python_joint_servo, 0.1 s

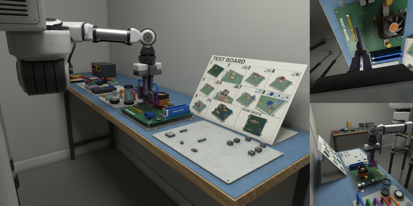R joints -81 105 88 112 75 86 59, 657 180 119, 0 -1 -100, 100 0 0, 10. Torso joints 648. Base. Camera 147 -606 353, 55 79 -29, 82 -57 1
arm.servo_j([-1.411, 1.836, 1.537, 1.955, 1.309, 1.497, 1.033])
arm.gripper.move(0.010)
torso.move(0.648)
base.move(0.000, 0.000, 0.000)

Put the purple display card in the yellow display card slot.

arm.servo_j([-1.499, 1.814, 1.552, 1.947, 1.334, 1.497, 1.131])
arm.gripper.move(0.000)
